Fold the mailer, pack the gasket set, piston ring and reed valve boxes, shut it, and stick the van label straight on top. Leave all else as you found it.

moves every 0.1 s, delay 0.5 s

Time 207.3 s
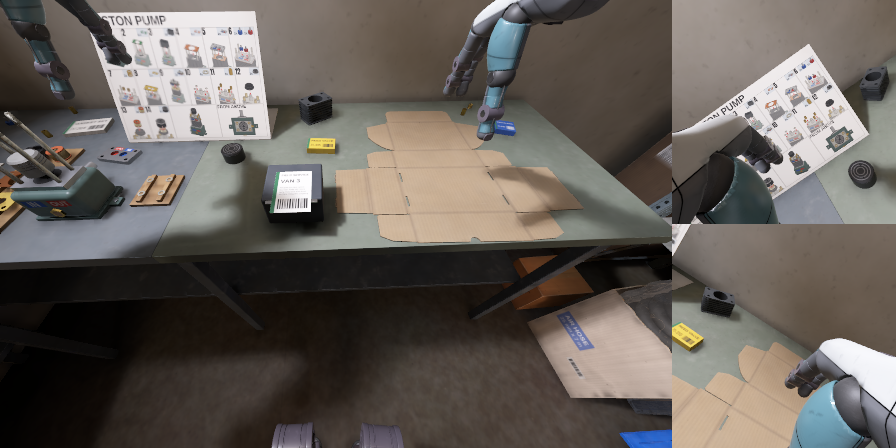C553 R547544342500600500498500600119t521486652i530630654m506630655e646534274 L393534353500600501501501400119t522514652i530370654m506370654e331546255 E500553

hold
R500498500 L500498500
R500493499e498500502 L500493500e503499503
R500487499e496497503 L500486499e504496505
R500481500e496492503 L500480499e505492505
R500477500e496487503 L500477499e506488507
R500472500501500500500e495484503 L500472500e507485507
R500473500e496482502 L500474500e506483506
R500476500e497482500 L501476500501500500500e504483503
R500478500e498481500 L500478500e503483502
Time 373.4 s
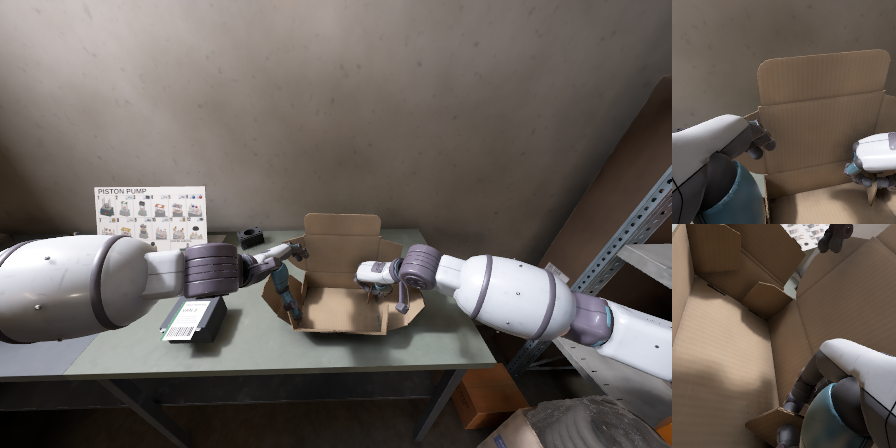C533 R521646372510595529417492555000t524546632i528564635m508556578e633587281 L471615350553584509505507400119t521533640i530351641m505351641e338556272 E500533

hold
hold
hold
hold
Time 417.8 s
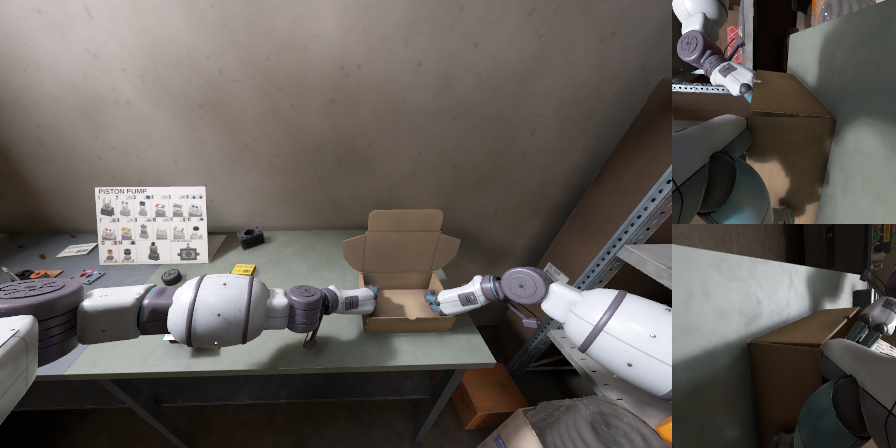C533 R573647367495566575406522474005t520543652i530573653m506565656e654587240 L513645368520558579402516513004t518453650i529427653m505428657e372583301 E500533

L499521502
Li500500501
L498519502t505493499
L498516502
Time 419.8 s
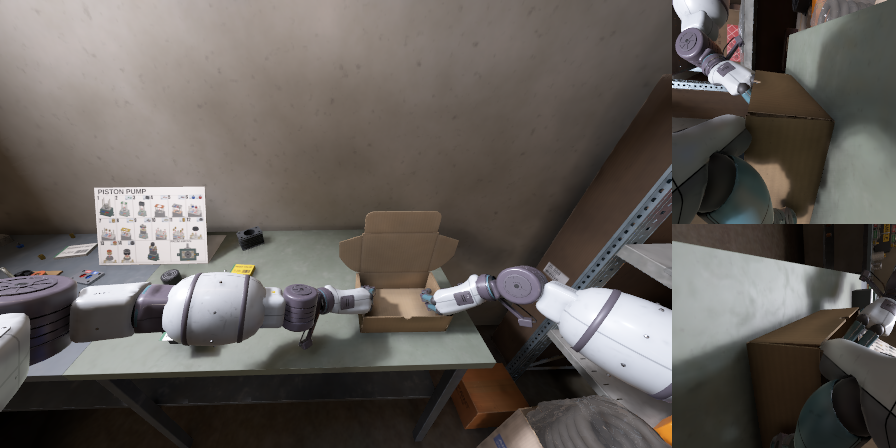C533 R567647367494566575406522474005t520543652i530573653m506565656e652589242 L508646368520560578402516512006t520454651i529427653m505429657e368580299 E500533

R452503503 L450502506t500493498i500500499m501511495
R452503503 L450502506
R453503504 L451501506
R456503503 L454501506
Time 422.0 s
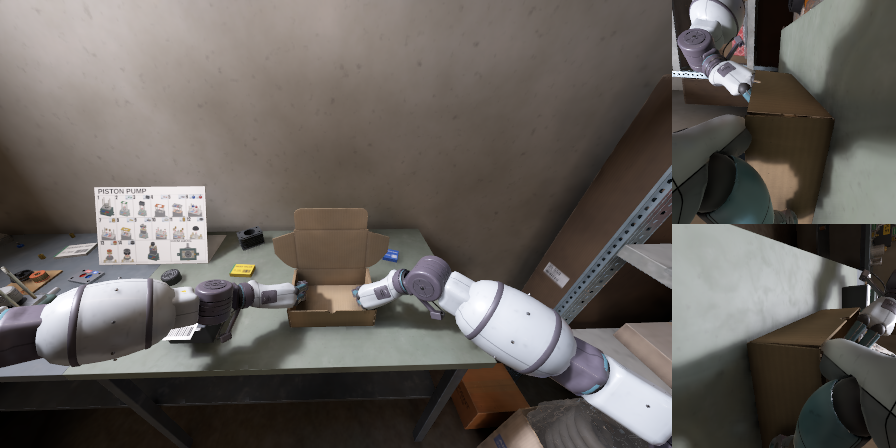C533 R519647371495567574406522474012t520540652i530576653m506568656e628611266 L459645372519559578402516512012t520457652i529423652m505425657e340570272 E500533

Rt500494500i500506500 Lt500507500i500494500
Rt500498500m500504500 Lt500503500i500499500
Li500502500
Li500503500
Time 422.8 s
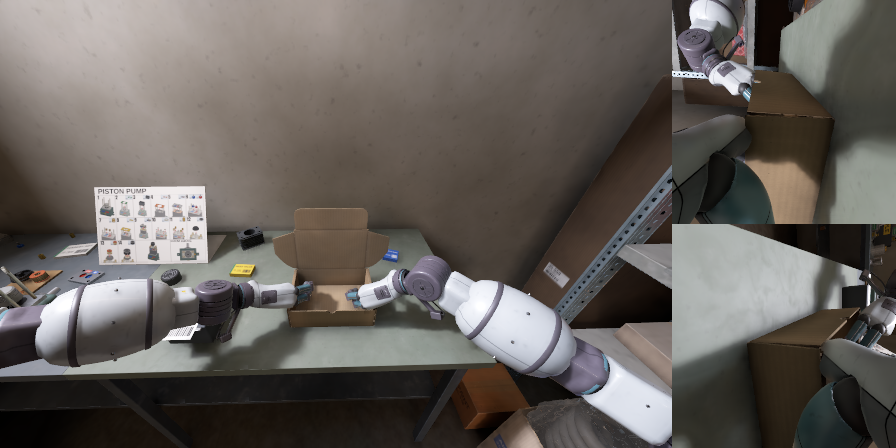C533 R519647371495567574406522474061t521518653i530602655m506598654e628611266 L459645372519559579402516512062t521482653i530398655m506402654e340570272 E500533

R500487500 L499488500
R500477499500501501500i500499500 L500478499500501500500m500501500
R501471497498503504500i500498500 L501471497498501500500
R501472494497506506500i500497500 L501471494495501500500
R502474494496507508500i500497500 L500472493494502501500
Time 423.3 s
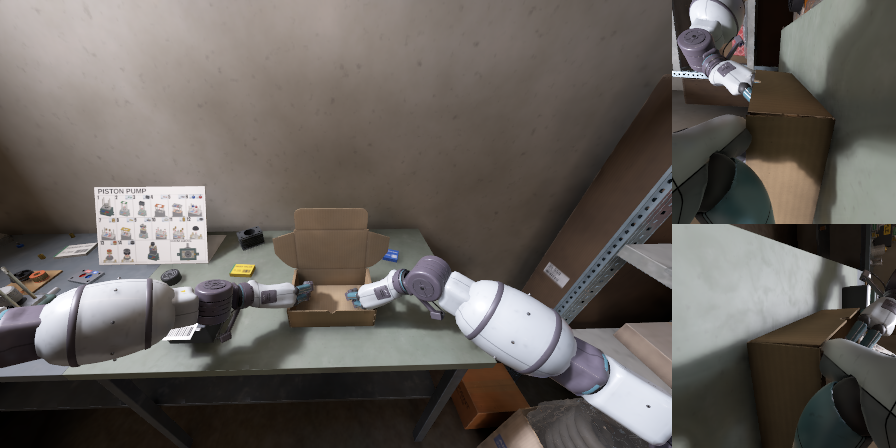C533 R519646371495567574406522474062t521518653i530602655m506598654e628611266 L459645372519559579402516512060t521482653i529402655m506402654e340570271 E500533

R501475494496507508500i500497500 L500472492493502501500
R502475494496508508500 L499473492493501501500
R502474493496508508500 L499473491492501501500
R503473492495508509500 L497470491492499500500
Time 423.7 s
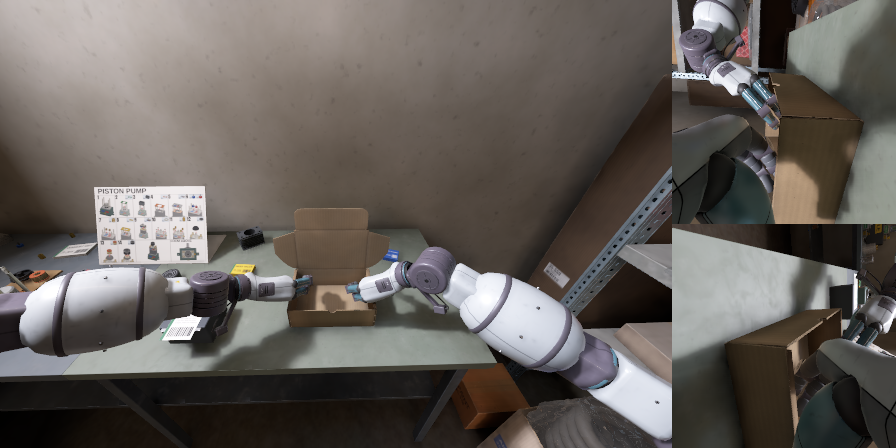C533 R519636370495568573404517477061t521518653i530601655m506598654e630608267 L459635371520560577402516513060t521482653i529402655m506402654e339558273 E500533

R505469492494509509500 L496465489491497499500
R507467490493511509500 L495462487489494497500
R510463488493513509500 L493459486488491496500
R512463487492513509500 L491461486488488495500
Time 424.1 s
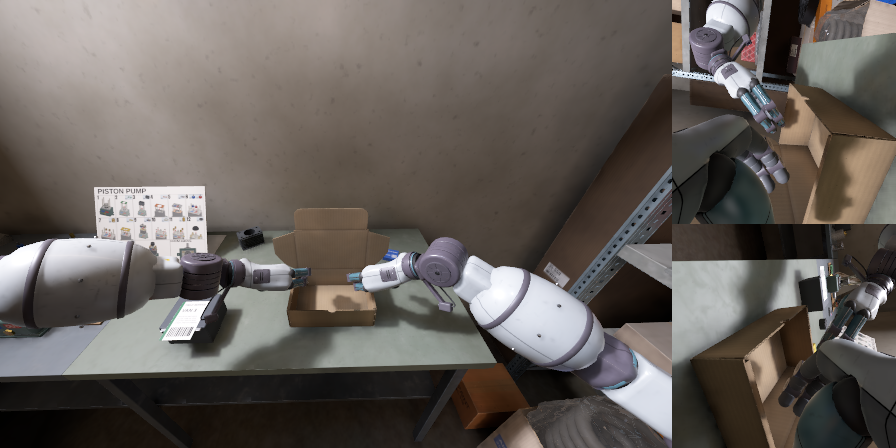C533 R520626367495571570401505487059t521518653i530598655m506598654e632607265 L459624367521567571402517513059t521482653i529402655m506402654e340539275 E500533

R511469489493511508500 L492468488491489496500
R509476491494509506500 L493477491493490497500
R508481493494508504500 L494482494494492497500e496488486
R509478493495508504500 L494480494494492497500e493494483
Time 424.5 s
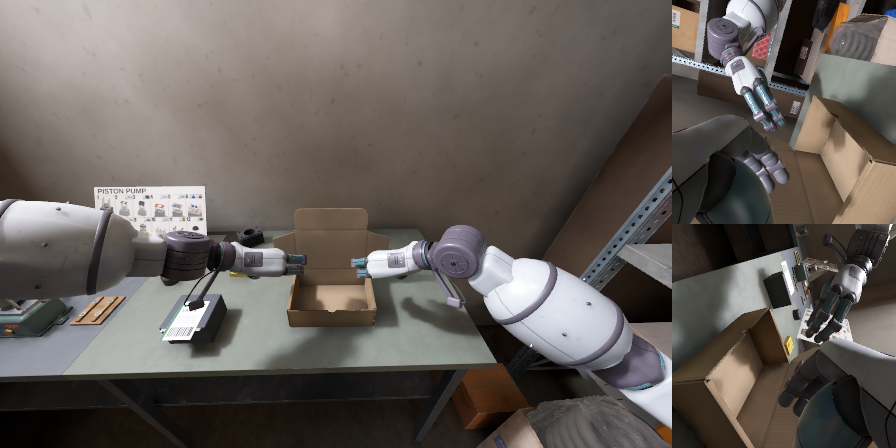C533 R522613363495577564400492502059t521518653i530598655m506598654e635605263 L457610362519576563402522504059t521482653i529402655m506402654e341518272 E500533

R512472490493510506500 L491472490492489495500e488498475
R515465486491513508500 L489465485489486494500e486497469
R517459484490514509500 L489460483489485493500e484502467
R517461484490514509500 L490463483489485494500e483513470
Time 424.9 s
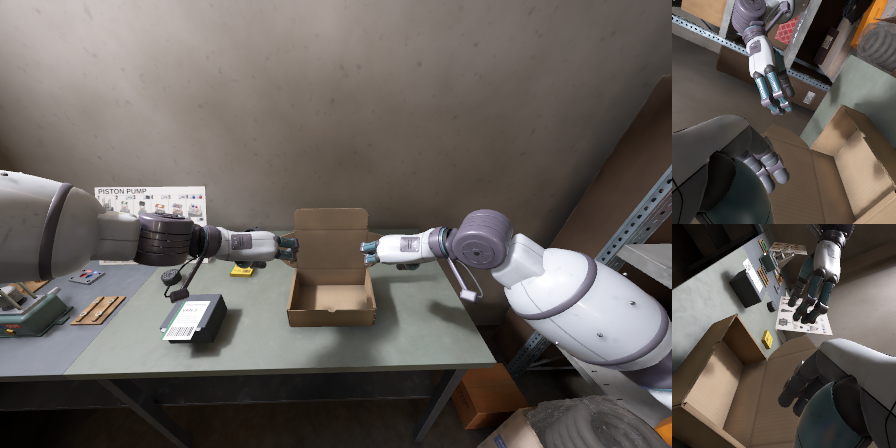C533 R526602358496582557403484517059t521518653i530598655m506598654e638601262 L454599358515581557404526488059t521482653i529402655m506402654e340508265 E500533

R517461486490515509500 L489463486489485494500e482522472
R517462487490515509500 L489464487489486494500e483526475
R517461486490515508500 L488463487489485493500e486525478
R518461485490514508500 L488463486489485493500e489521481
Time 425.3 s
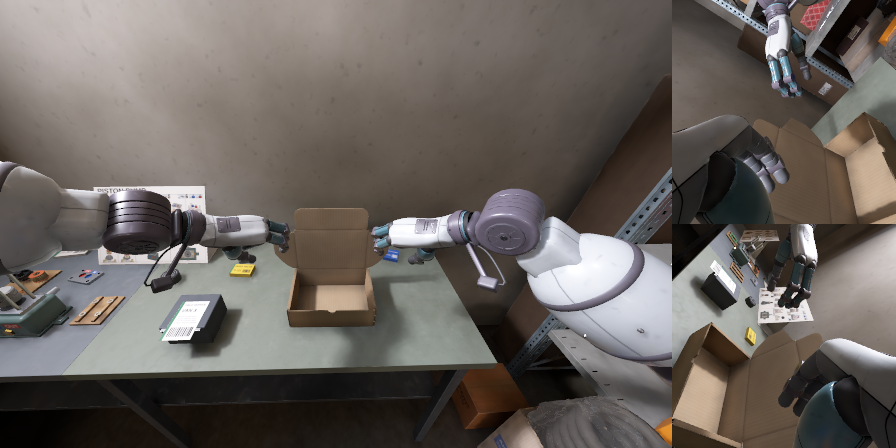C533 R532589353496588548409477534059t521518653i530598655m506598654e641596261 L450587352512587548410530468059t521482653i529402655m506402654e335508254 E500533

R518460485490514509500 L488461486489485494500e491518485
R518461485490514509500 L488462486489485494500e494515489
R518461486490515509500 L489463487489485494500e495510491
R516465487490514508500 L489467489490487494500e497507494
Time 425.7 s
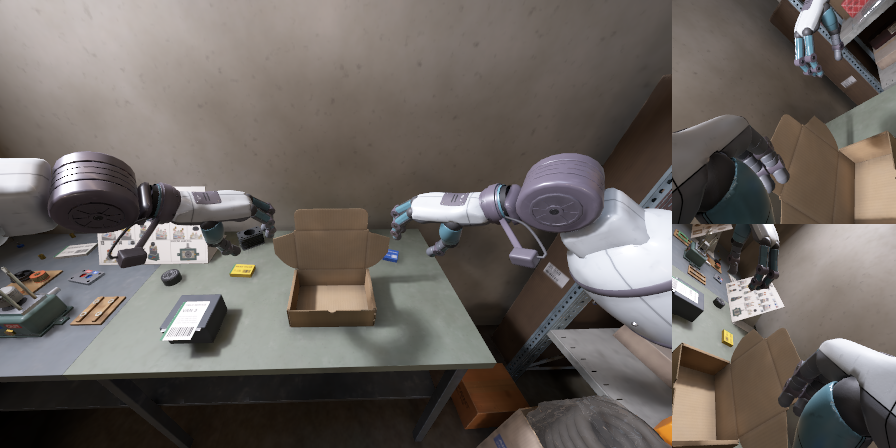C533 R539574347493593536421473555059t521518653i530598655m506598654e645589260 L445572346511592537422531446059t521482653i529402655m506402654e329517243 E500533

R510478492 L493479493494492497500
R504491497 L497492497
R500501500499500500500
L501500502500500500500
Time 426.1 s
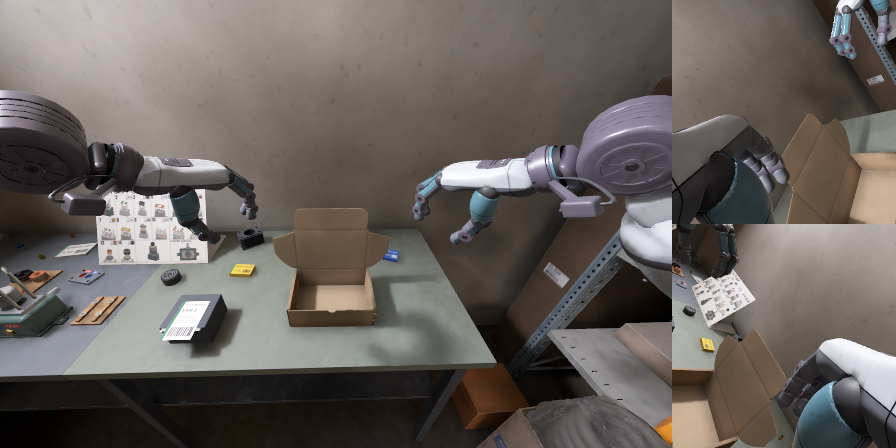C533 R546558340487596525438473573059t521518653i530598655m506598654e649580260 L440557340513596525438528427059t521482653i529402655m506402654e326523238 E500533

hold
R500500500 L500500500
hold
hold
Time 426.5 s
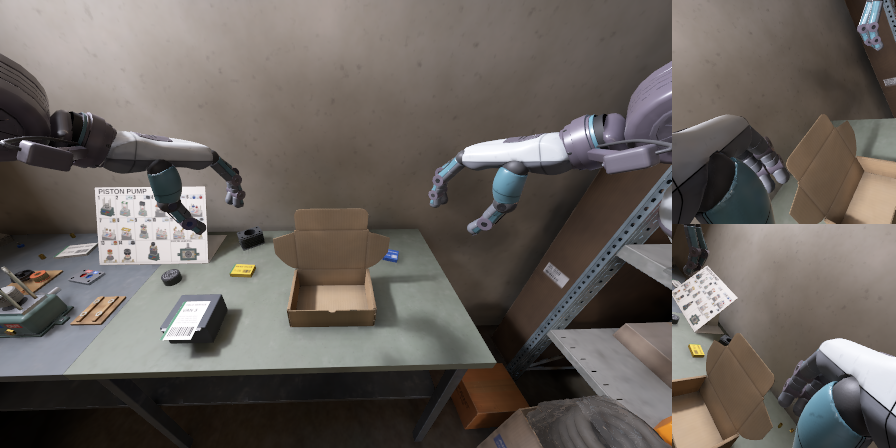C533 R549553338485597521445474579059t521518653i530598655m506598654e650577260 L438552338514597521444525421059t521482653i529402655m506402654e325524237 E500533

R500499500 L499500500
R500499500
hold
hold
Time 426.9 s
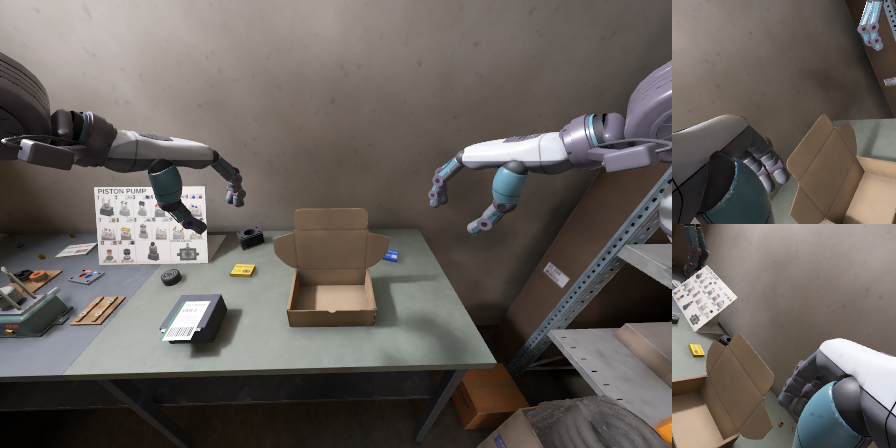C533 R549553338485597521445475579059t521518653i530598655m506598654e650577260 L438552338514597521444525421059t521482653i529402655m506402654e325524238 E500533

hold
B500501500
B500503500
B500506500
L499500500 B500509500
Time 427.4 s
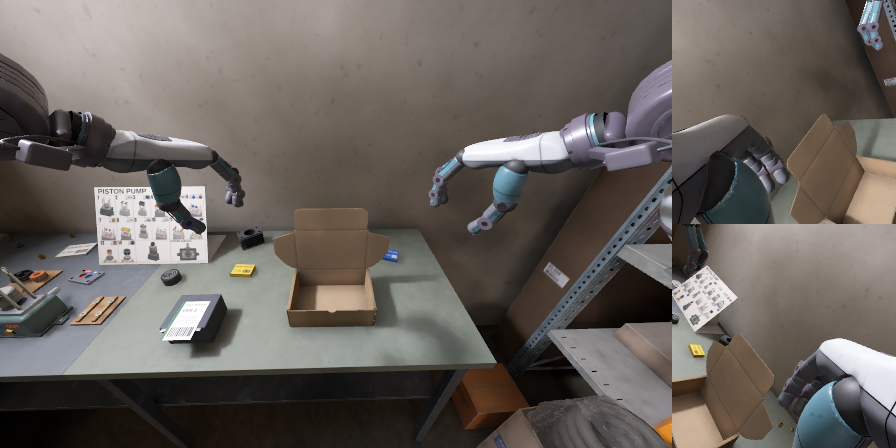C533 R549553337485597521445475579059t521518653i530598655m506598654e650577260 L438552338514597521444525421059t521482653i529402655m506402654e325524237 E500533

B500511500
B500513500
B500515500
B500518500
B500520500
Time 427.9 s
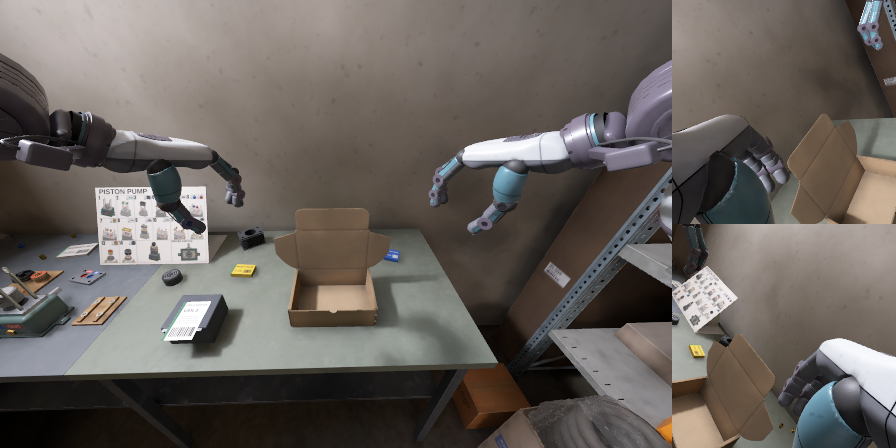C533 R548553337485597521445474579059t521518653i530598655m506598654e649577260 L438552338514597521444525421059t521482653i529402655m506402654e325524237 E500533

B500522500
B500524500
B500526500
B500528500
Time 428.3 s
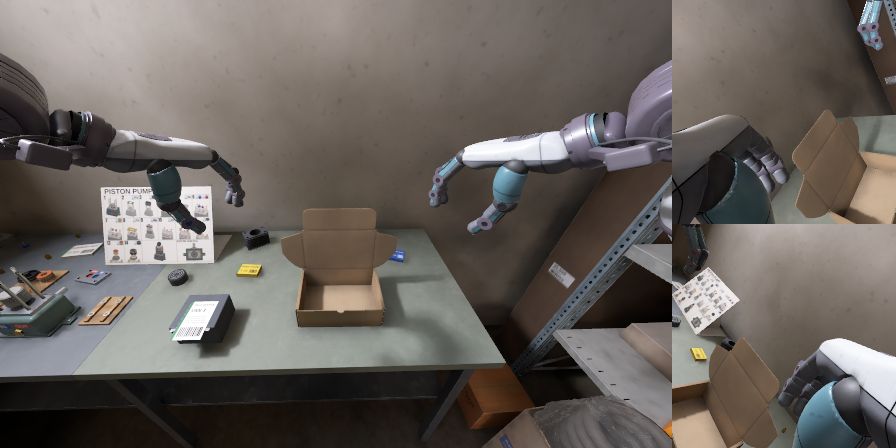C533 R548553337485597521445474579059t521518653i530598655m506598654e649577260 L438552338514597521444525421059t521482653i529402655m506402654e325524237 E500533

B500530500
B500531500
B500533500
B500535500
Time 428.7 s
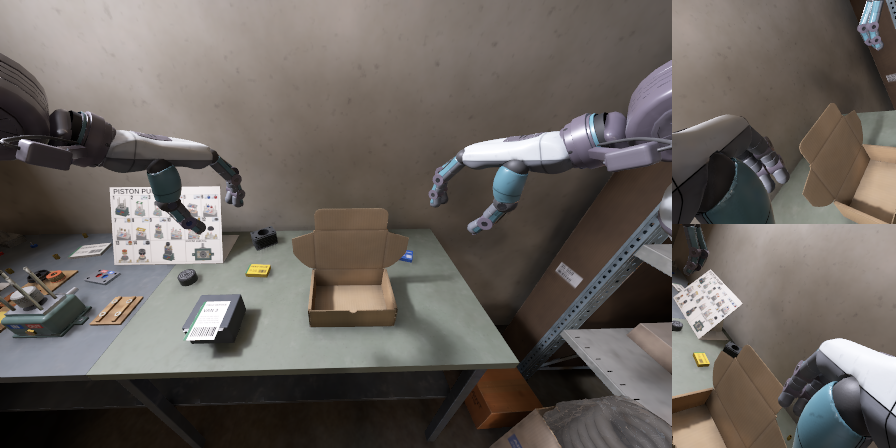C533 R549553337485597521445474579059t521518653i530598655m506598654e650577260 L438552338514597521444525421059t521482653i529402655m506402654e325524237 E500533

B500536499
B500537499
B500539500
B500540500
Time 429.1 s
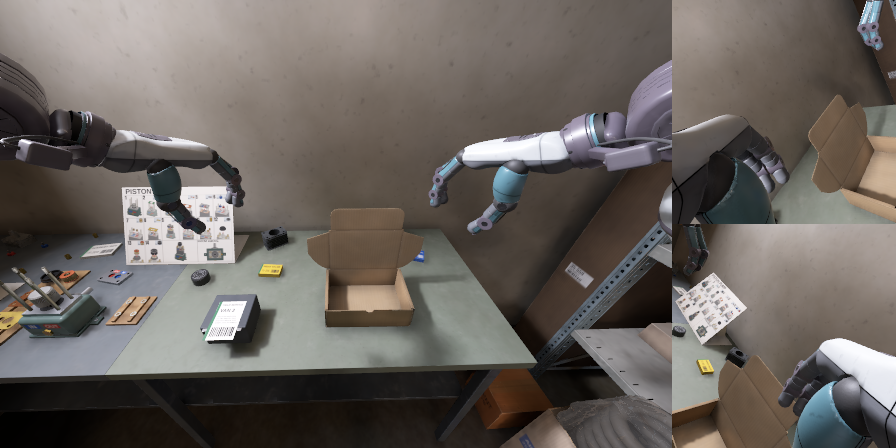C533 R549553337485597521445474579059t521518653i530598655m506598654e650577260 L438552338514597521444525421059t521482653i529402655m506402654e325524237 E500533

B500541500
B500542500
B500543500
B500543500
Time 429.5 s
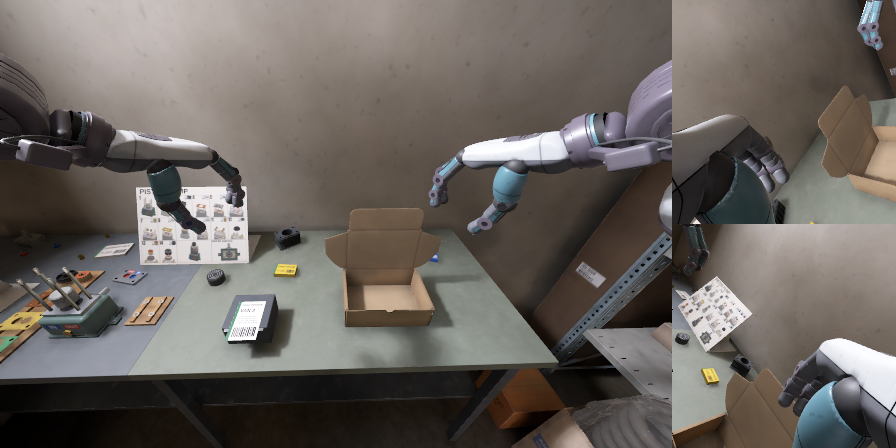C533 R548553337485597521445474579059t521518653i530598655m506598654e649577260 L438552338514597521444525421059t521482653i529402655m506402654e325524237 E500533

B500543500
B500543500
B500544500
B500544500
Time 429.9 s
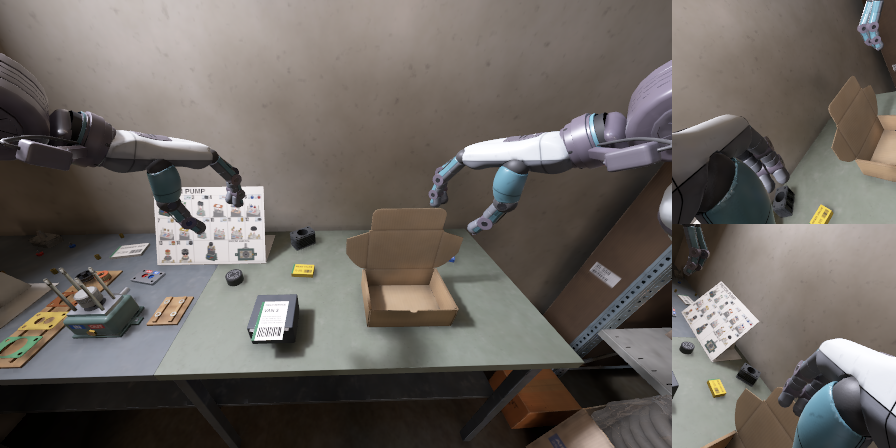C533 R549553337485597521445474579059t521518653i530598655m506598654e650577260 L438552338514597521444525421059t521482653i529402655m506402654e325524237 E500533

B500544500
B500544499
B500544499
B500543500
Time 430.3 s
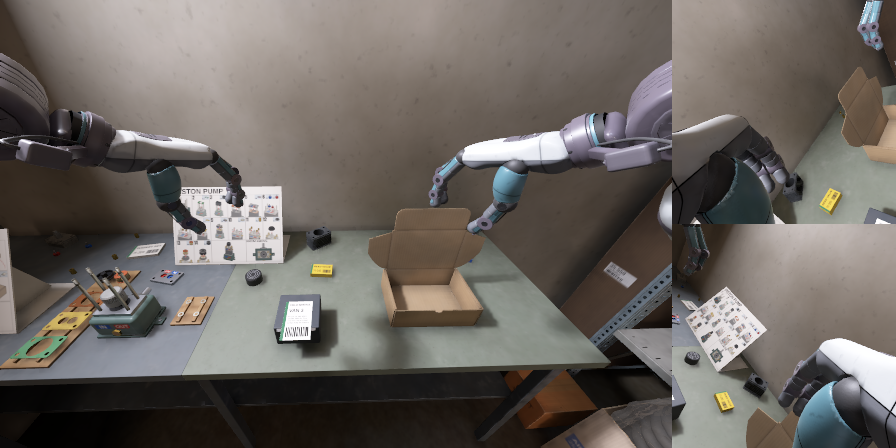C533 R549553337485597521445474579059t521518653i530598655m506598654e650577260 L438552338514597521444525421059t521482653i529402655m506402654e325524237 E500533

B500542500
B500541500
B500541500
B500540500
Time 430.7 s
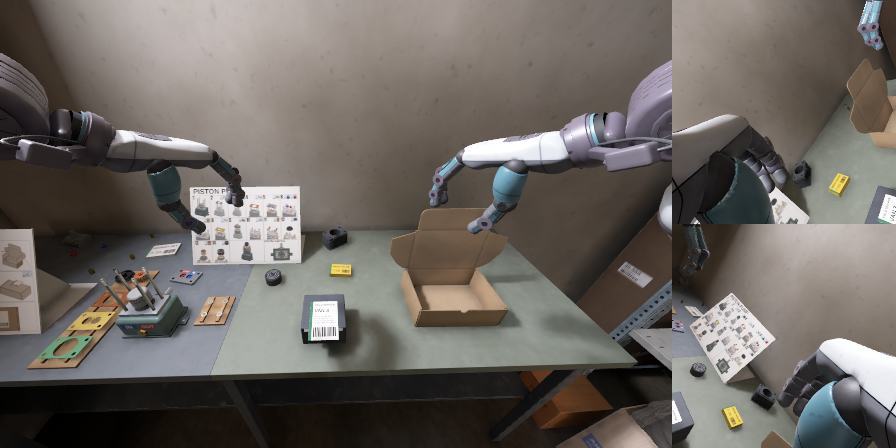C533 R549553337485597521445475579059t521518653i530598655m506598654e650577260 L438552338514597521444525421059t521482653i529402655m506402654e325524237 E500533

B500539500
B500537500
B500536500
B500534500
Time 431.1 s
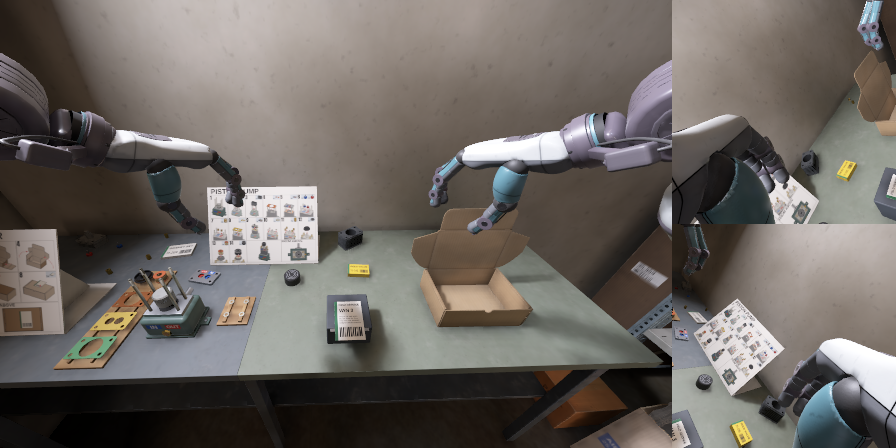C533 R549553337485597521445475579059t521518653i530598655m506598654e650577260 L438552338514597521444525421059t521482653i529402655m506402654e325524237 E500533

B500533500
B500531500
B500530499
B500528499
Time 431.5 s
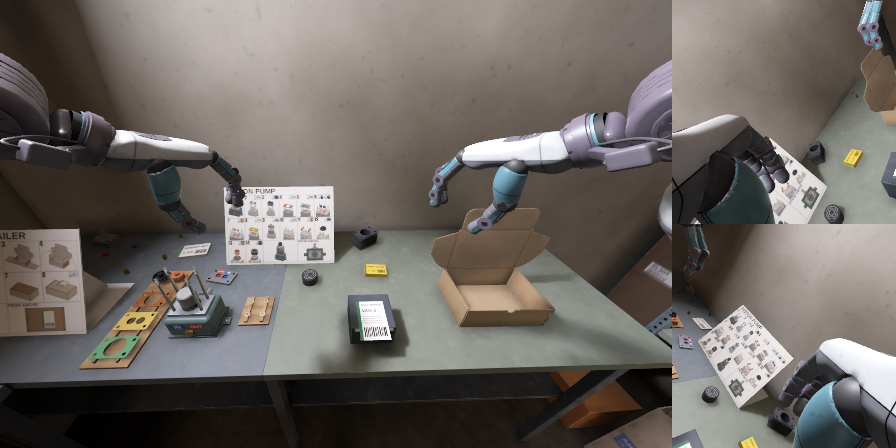C533 R549553337485597521445475579059t521518653i530598655m506598654e650577260 L438552338514597521444525421059t521482653i529402655m506402654e325524237 E500533

B500526500
B500524500
B500522500
B500520500
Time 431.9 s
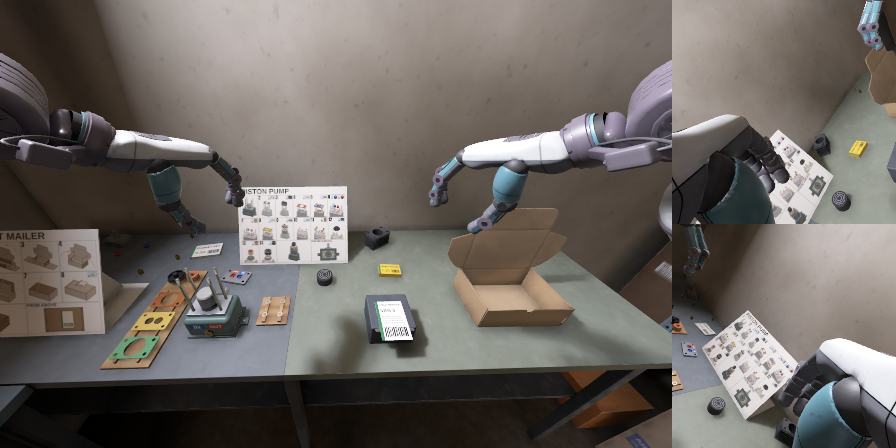C533 R549553337485597521445475579059t521518653i530598655m506598654e650577260 L438552338514597521444525421059t521482653i529402655m506402654e325524237 E500533

B500517500
B500515500
B500512500
B500510500
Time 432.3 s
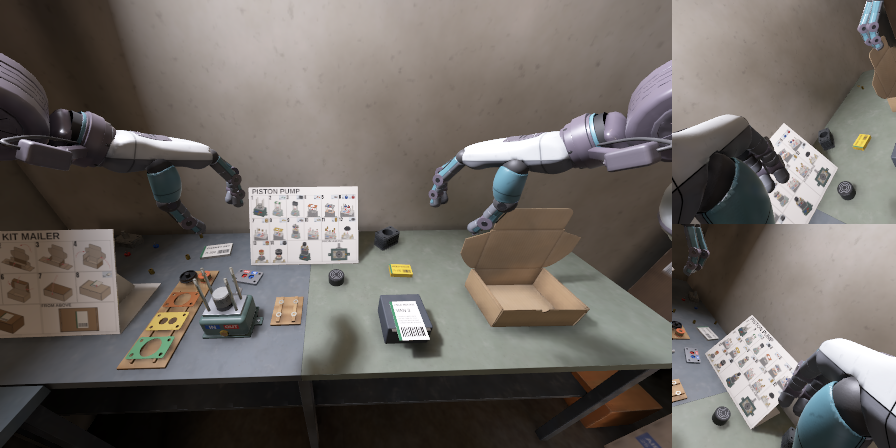C533 R549553337485597521445475579059t521518653i530598655m506598654e650577260 L438552338514597521444525421059t521482653i529402655m506402654e325524237 E500533

B500508500
B500506500
hold
hold
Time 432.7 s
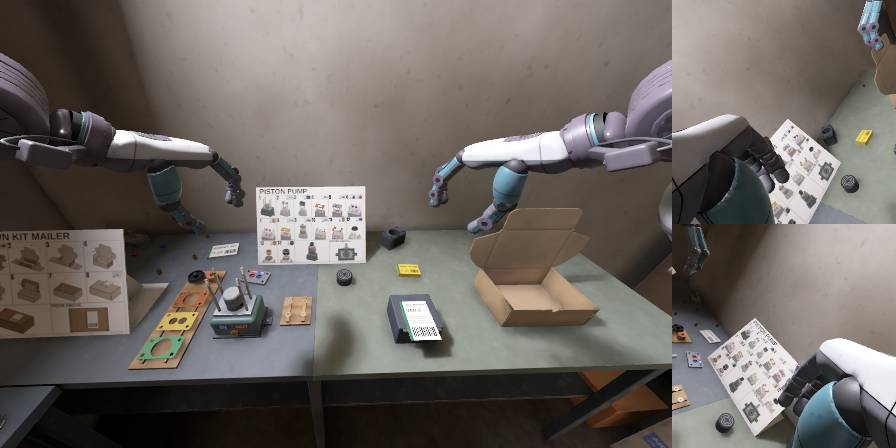C533 R549553337485597521445475579059t521518653i530598655m506598654e650577260 L438552338514597521444525421059t521482653i529402655m506402654e325524237 E500533

hold
L489508516499496500500t500501500i500499500m500498500e501508506
L476516533497491501500t500505500i500495500m500495500e501513513
L467523543496488501500t500508500i500492500m500491500e502511515
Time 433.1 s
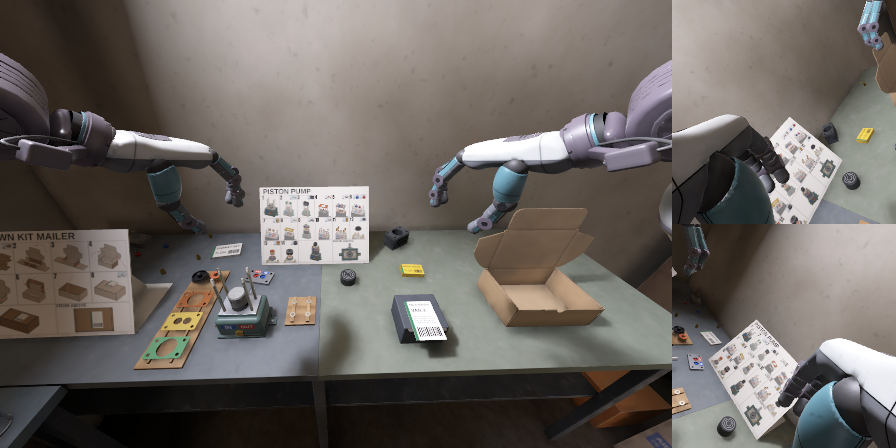C533 R549553337485597521445475579059t521518653i530598655m506598654e650577260 L438552338514597521444525421059t521482653i529402655m506402654e326524237 E500533

L467522544496488501500t500511500i500489500m500489500e504503515
L468522543497489501500t500511500i500489500m500489500e504499513
L469521542497489501500t500512500i500489500m500489500e505498515
L469520542497488501500t500512500i500489500m500489500e506497517
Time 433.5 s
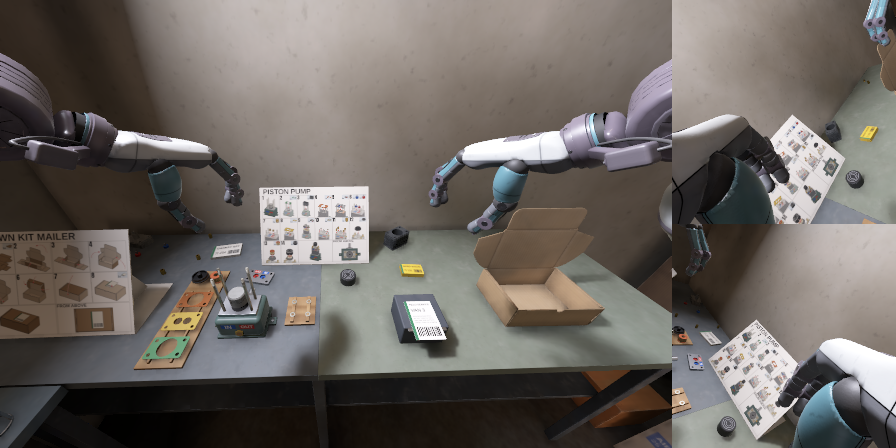C533 R548552337485597521445474579059t521518653i530598655m506598654e649577261 L434555344513597520449524418062t521483653i530401655m506401654e325527240 E500533

L468521543497488502500i500492500m500492500e507497519
L468522543497488502500e508498521
L468522543497488502500e509497522
L468520543498488501500e510497523
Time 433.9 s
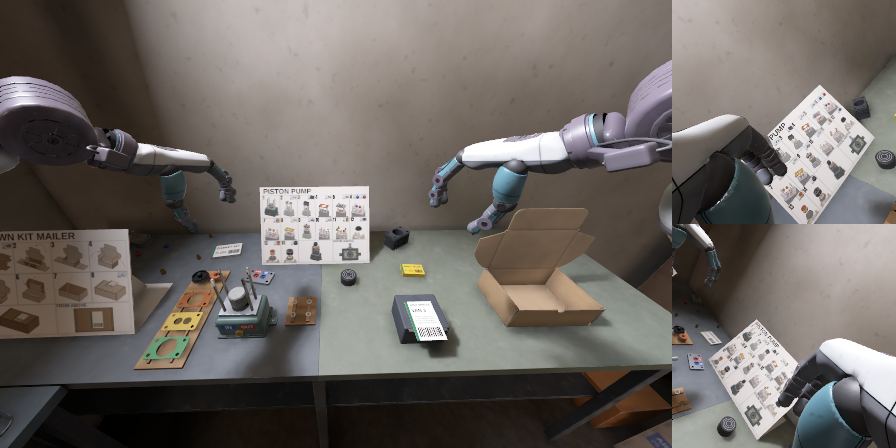C533 R549553337485597521445475579059t521518653i530598655m506598654e650577260 L421563361509598516462518409089t521496653i530387655m506387654e327527245 E500533

L468521543498489501500e511497524
L468521543497489502500e512497525
L468521543497489502500e515497529
L468521543497488502500e516496529
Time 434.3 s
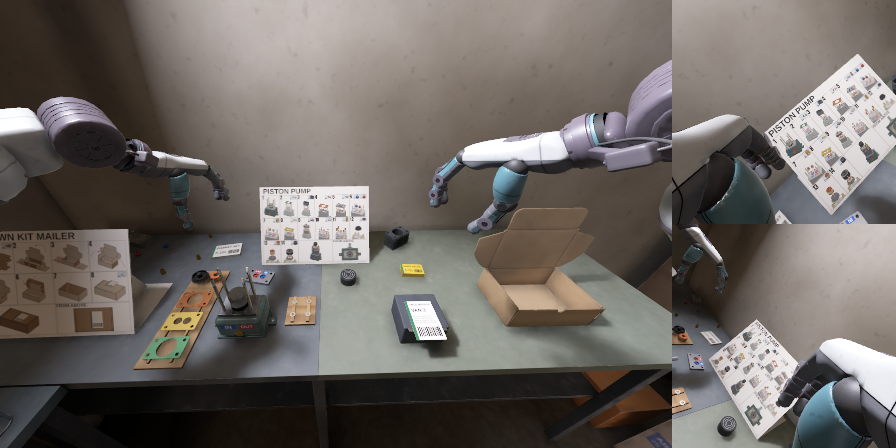C533 R549552337485597521445475579059t521518653i530598655m506598654e650577260 L408572377506599512477513403105t521505653i530379655m506380654e330526253 E500533

L468521543498488502500
L469519543498488502500
L468524542497489502500
L470527540498490501500e521505532
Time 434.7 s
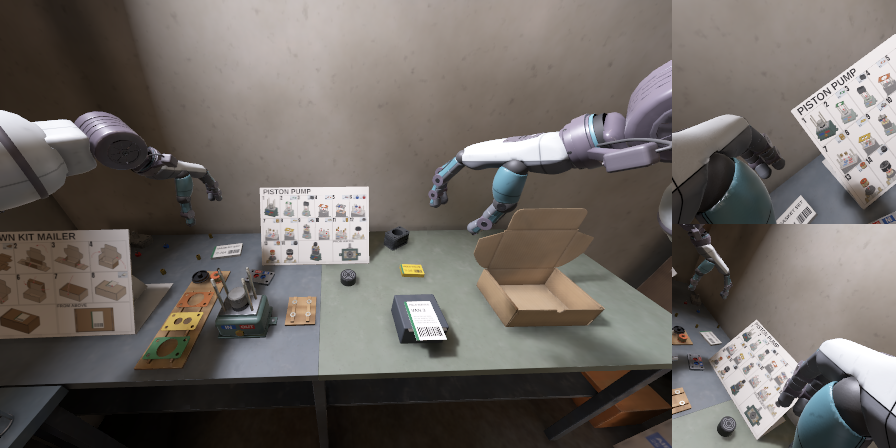C533 R549553337485597521445474579059t521518653i530598655m506598654e650577260 L395580395503600507492507401105t521505653i530379655m506379654e335525264 E500533

L473532537498491501500
L477540531499493502500
L481546526500495502500
L485551519e514520520
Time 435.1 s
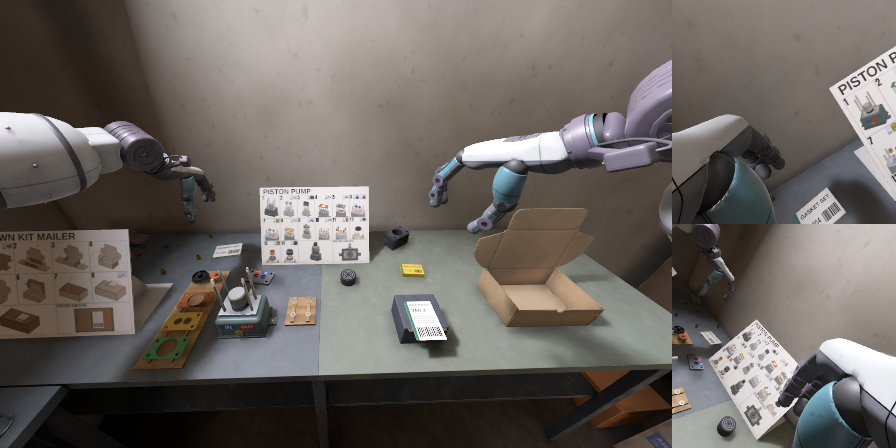C533 R549553338485597521445475579059t521518653i530598655m506598654e650577260 L382589411501600502508502400105t521505653i530379655m506379654e343526277 E500533

L488553515e513521518
L490554513e512524515
L492551512e512526514
L494534508e508518509
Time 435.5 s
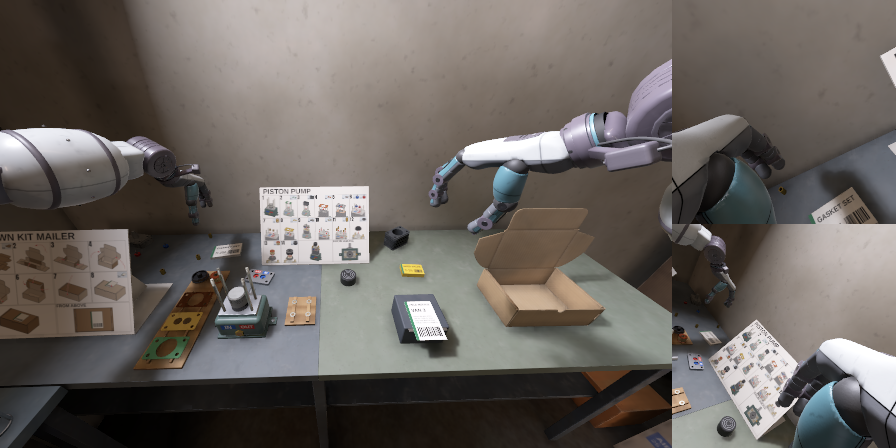C533 R549553337485597521445475579059t521518653i530598655m506598654e649577260 L373605424500600499517499402105t521505653i530379655m506379654e350531288 E500533

L498513504e504506505
hold
hold
L500500499500500500500
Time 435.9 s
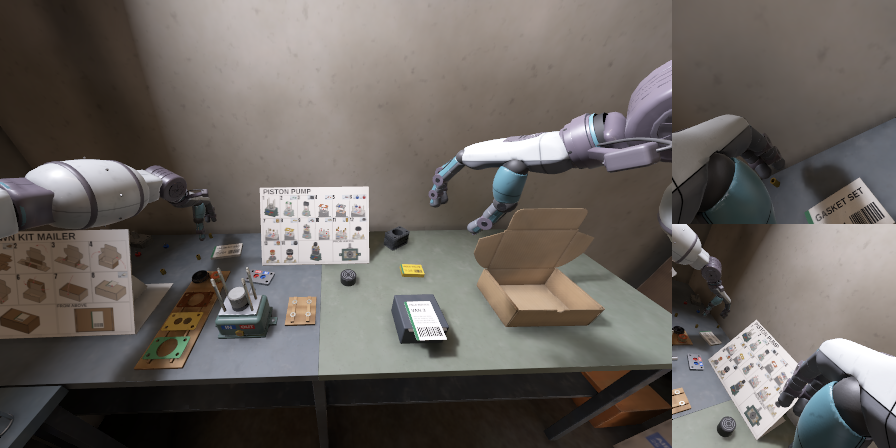C533 R549553337485597521445475579059t521518653i530598655m506598654e650577260 L369626430500600499518499402105t521505653i530379655m506379654e356541295 E500533

hold
hold
L511511501501499500500
L523522502
